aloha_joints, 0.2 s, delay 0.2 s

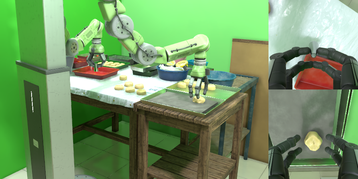R joints 20 20 11 71 135 127 105, 537 -363 58, 0 -1 -100, 98 18 0, 61, tips 18 -39 147, 18 39 146, -18 39 146, -18 -38 146. L joints 21 -11 37 87 120 147 44, 426 330 96, 0 0 -100, -58 82 0, 13, tips 18 15 131, 18 -14 131, -18 -6 131, -18 5 131. Torso joints 739. Base. Camera -756 -1250 530, 66 69 -28, 72 -69 1
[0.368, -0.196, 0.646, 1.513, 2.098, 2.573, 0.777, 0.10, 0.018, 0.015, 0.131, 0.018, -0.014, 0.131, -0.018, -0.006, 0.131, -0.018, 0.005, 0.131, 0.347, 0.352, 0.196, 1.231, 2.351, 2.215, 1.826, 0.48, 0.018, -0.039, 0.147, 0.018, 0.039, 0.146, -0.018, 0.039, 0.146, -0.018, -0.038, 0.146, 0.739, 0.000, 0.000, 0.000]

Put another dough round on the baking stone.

[0.368, -0.196, 0.646, 1.513, 2.098, 2.573, 0.776, 0.00, 0.018, 0.007, 0.127, 0.018, -0.001, 0.123, -0.018, 0.005, 0.124, -0.018, -0.006, 0.124, 0.204, 0.190, 0.283, 1.396, 2.243, 2.376, 1.860, 0.49, 0.018, -0.039, 0.147, 0.018, 0.038, 0.146, -0.018, 0.039, 0.146, -0.018, -0.039, 0.146, 0.739, 0.000, 0.000, 0.000]
